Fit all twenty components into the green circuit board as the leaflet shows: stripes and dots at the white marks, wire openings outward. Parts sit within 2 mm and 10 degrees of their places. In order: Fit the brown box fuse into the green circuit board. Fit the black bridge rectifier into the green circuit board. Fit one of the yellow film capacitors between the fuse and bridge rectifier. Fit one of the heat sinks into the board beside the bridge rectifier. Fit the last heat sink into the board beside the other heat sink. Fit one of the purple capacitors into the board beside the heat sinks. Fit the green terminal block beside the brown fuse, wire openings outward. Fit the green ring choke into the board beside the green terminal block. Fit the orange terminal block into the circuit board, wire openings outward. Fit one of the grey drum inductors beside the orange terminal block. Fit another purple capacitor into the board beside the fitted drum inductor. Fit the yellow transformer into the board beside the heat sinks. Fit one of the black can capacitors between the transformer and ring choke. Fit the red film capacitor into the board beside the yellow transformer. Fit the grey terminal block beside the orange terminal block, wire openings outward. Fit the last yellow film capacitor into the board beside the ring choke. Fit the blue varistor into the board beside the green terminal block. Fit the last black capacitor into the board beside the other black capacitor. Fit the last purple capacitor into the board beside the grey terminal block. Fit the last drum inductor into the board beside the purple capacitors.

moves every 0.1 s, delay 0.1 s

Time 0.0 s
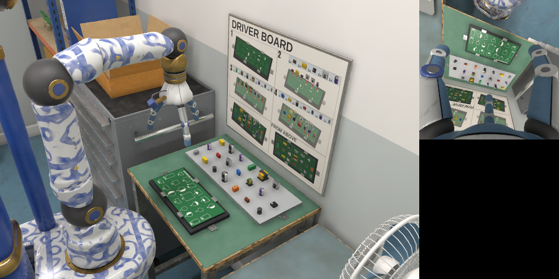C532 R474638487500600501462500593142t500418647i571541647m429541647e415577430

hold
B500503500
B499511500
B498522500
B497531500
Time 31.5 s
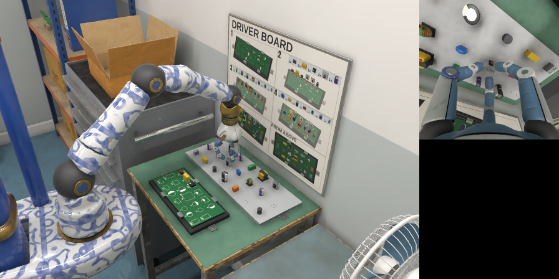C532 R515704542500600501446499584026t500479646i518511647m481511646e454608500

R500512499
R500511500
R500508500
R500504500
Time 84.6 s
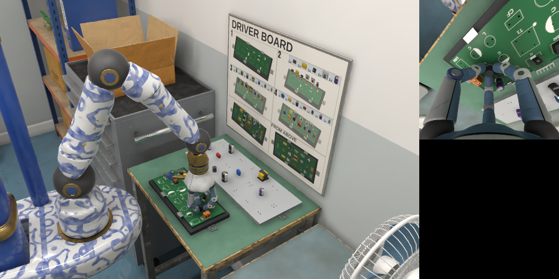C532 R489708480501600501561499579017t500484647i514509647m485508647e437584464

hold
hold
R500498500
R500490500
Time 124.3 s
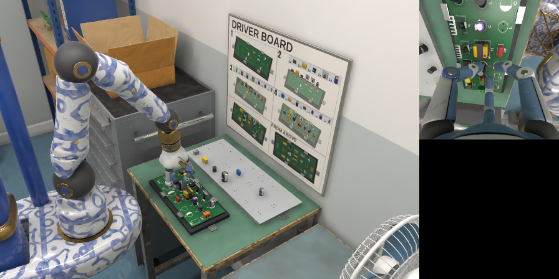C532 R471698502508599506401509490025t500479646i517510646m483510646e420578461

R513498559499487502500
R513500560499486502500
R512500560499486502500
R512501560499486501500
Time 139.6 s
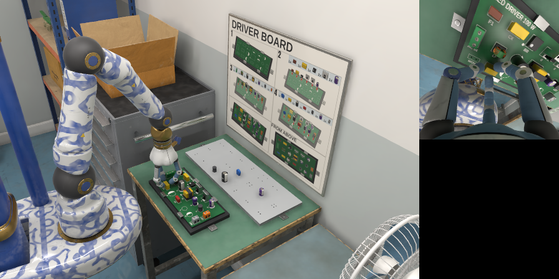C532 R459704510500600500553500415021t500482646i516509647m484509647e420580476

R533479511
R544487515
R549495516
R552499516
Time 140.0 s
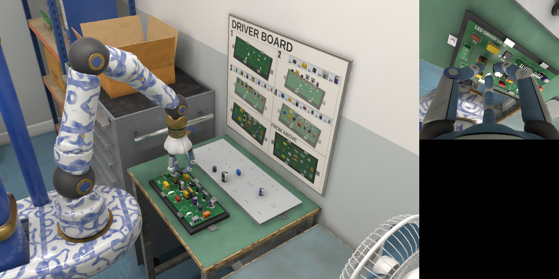C532 R473697515500600500553500415022t500482646i516510647m484509647e423581477

R552500516
R551500517
R551500517501499499500
R552500516
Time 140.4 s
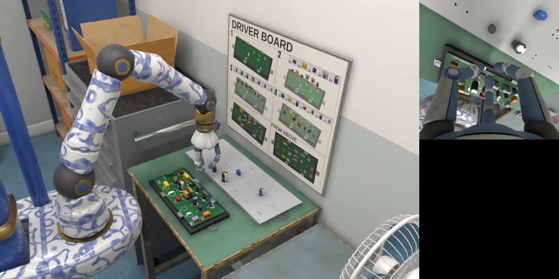C532 R496697521499600500553500415022t500482646i516510647m484509647e436589486

R551501516
R549505516500500498500e533529512
R544509515
R530514510
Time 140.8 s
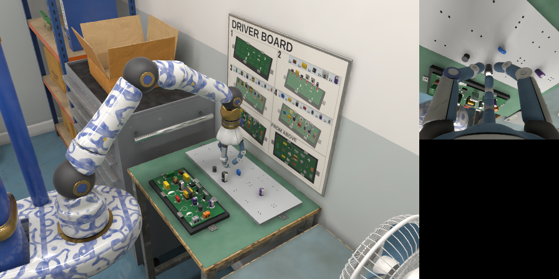C532 R517698528500600499554499416022t500482646i516510647m484509647e450600492

R515517506
R506512502
hold
hold
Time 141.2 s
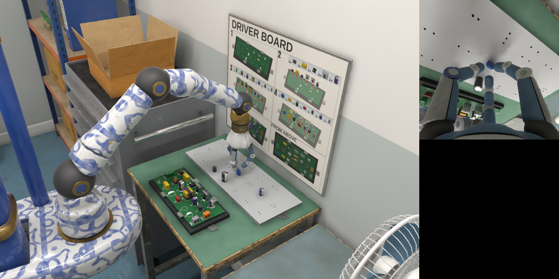C532 R523703530501600499554499416022t500482646i516510647m484509647e457608495

hold
hold
R500503500
R499507501
R499508501
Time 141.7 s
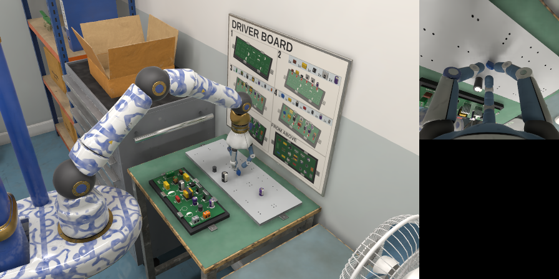C532 R523704530501600500554499416022t500482646i516510647m484509647e457608495

R500508500
R500508499
R500508500
hold
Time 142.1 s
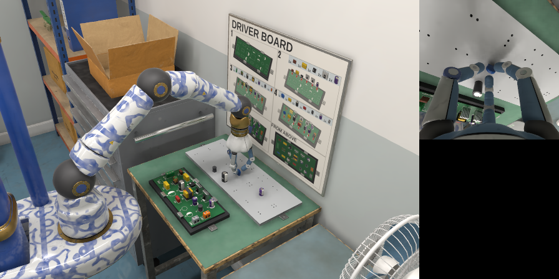C532 R523707530501600500554499416022t500482646i516510647m484509647e458609496

hold
Rt500502500i498499500m503498500
Rt500504500i496497500m505497500
Rt500504500
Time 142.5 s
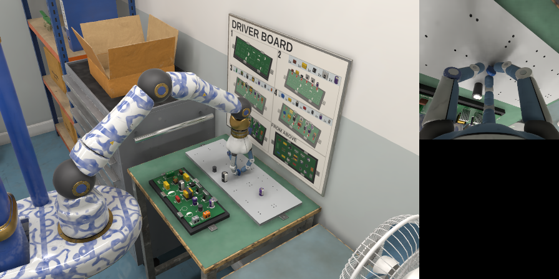C532 R523709530501600500554499416019t500483646i516509647m485509647e458610496

Rt500504501i495497500m505497500
Rt500504501i495498500m505497500
Rt500505500i495498500m505497500
Rt500506499i499500499m501500499
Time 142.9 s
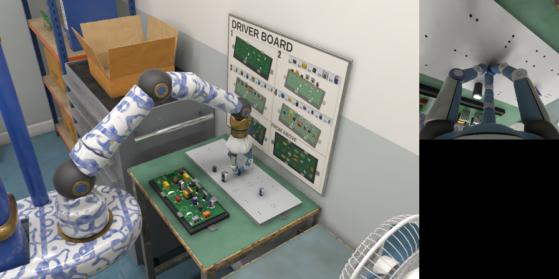C532 R523708530501600500554499416009t500487647i511506647m489506648e458610496

Rt500504498i495497497m506497496
Ri494497497m507497496
R500496499i494497497
R499490499
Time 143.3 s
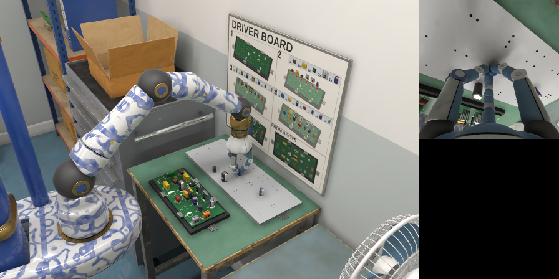C532 R523708530501600500554499416006t500490647i511506647m490505647e458610496

R493481499
R483475497
R468476494
R454482492
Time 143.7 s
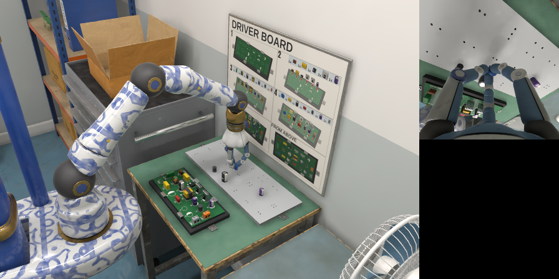C532 R518700529501600500554499416006t500490646i511505647m490505647e454605494

R446490491
R444496490
R444500490
R443500491
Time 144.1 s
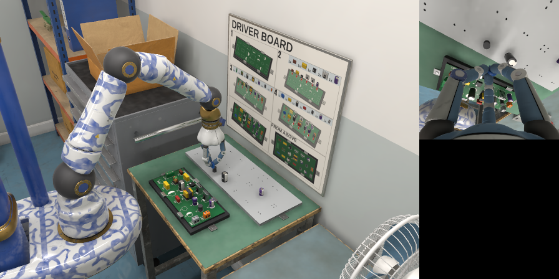C532 R496697525502600500554499416006t500490646i511505647m490505647e440591489

R443500490
R444500490t500501499i494499497m506499497
R444501490
R445503491
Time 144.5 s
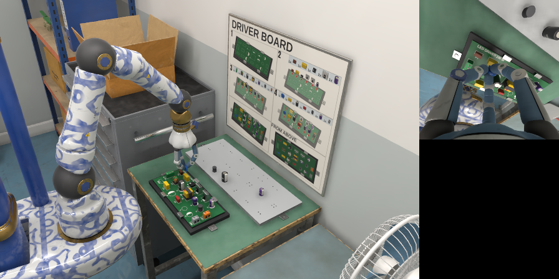C532 R472697522502600500554499416006t500489646i510506647m490505647e425583481

R454509492
R467515494499500501500
R482516496
R492513499
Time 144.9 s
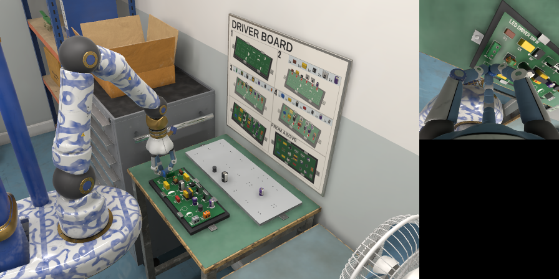C532 R454702519501600500554499416006t500489646i510506646m490505647e417580476

R498507500
hold
hold
hold
R500501500
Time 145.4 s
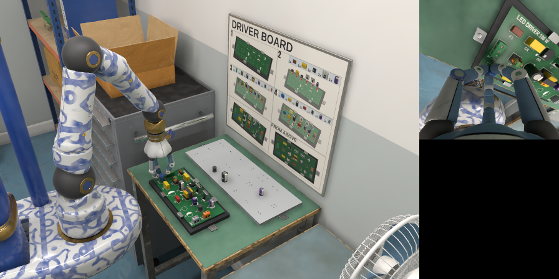C532 R453704519501600500554499416006t500489646i510506646m490505647e418581478

hold
R499502499500499500500
R499503499
R500504500
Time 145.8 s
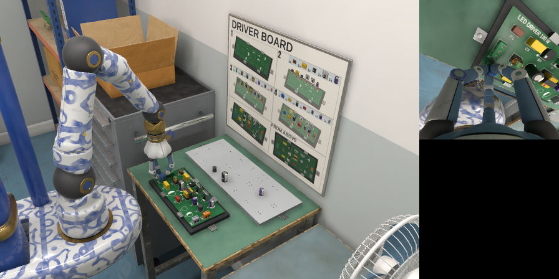C532 R453705519501600500554499416006t500489646i510506646m490505647e418581478

R500504500
R500503500
hold
hold
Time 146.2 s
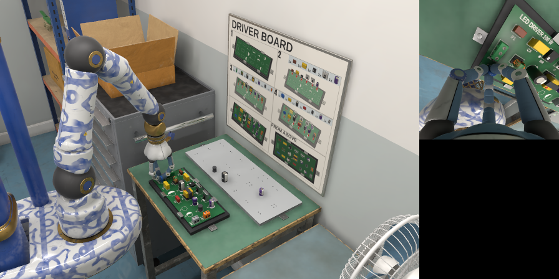C532 R453707519501600500554499416006t500489646i510506646m490505647e419581480

hold
Rt500501500i497499499m503500499
Rt500501500i499500500m501500500
Rt500499500i501501500m499500500
Rt500498500i502501500m499501500
Rt500497500m498501500
Rt500496500i502502500m497502500
Ri502501500
Rt500498500m498502500
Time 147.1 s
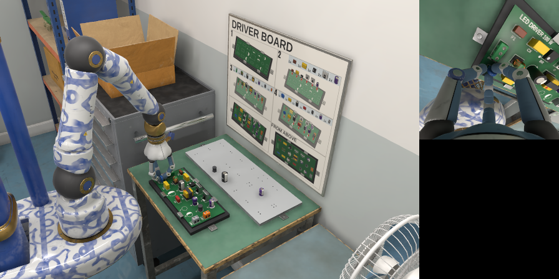C532 R453707519501600500554499416012t500486646i513507647m488506647e419581480

Rt500499500i501501500
Rt500499500
R500495500
R501485500
R511480500500499500500t500494500i505502500m495503499
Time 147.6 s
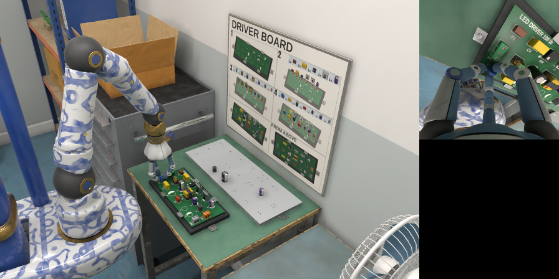C532 R453706519501600500554499416017t500484646i514508647m486508647e419581479

R528482501500496500500i505503500
R542489503500493501500t500495500m495503500
R549495503500492501500
R552499502500491500500
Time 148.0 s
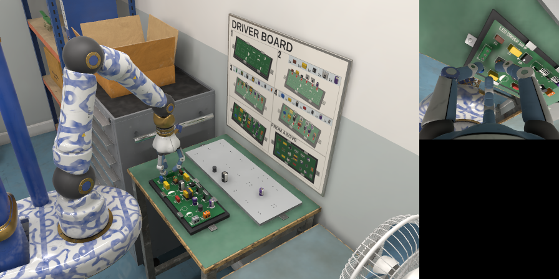C532 R463699519500600500559500419027t500478646i518511647m482510646e421581478

R554500502500490499500
R554500502500489499500
R553500502501489499500
R552500502501490499500
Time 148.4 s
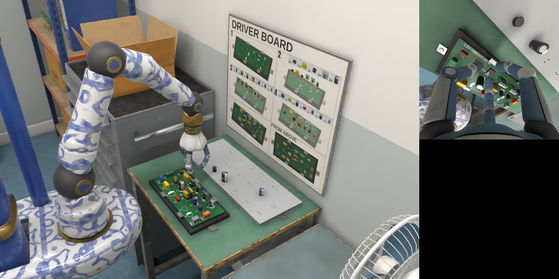C532 R486698520500600499570500429029t500478646i519511647m480511647e433587484

R550500502500492499500
R542503502500494499500
R528508502500496499500
R515508501
